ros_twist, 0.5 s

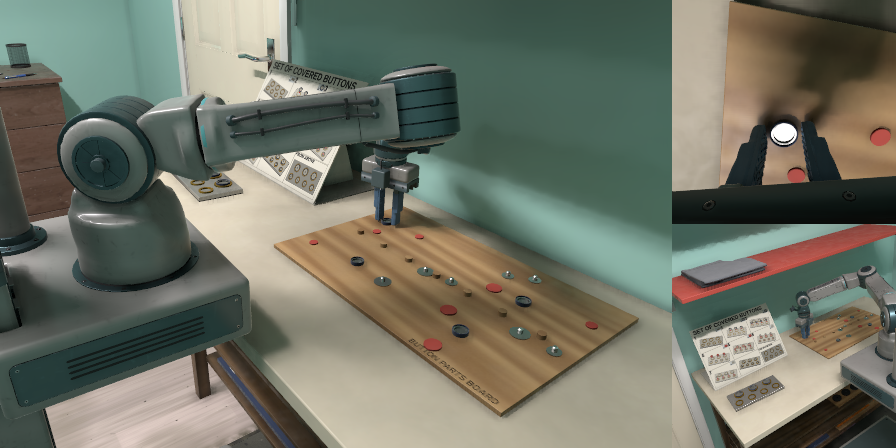R 590 91 25, 1 0 -100, 29 -96 1, 30. Base. Camera -82 -683 484, 52 74 -43, 83 -56 2

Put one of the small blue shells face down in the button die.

twist: {linear: {x: -0.002, y: 0.003, z: 0.025}, angular: {x: 0.00, y: 0.00, z: 0.00}}
gripper: {position: 0.019}
cmd_vel: {linear: {x: 0.000, y: 0.000}, angular: {z: 0.000}}
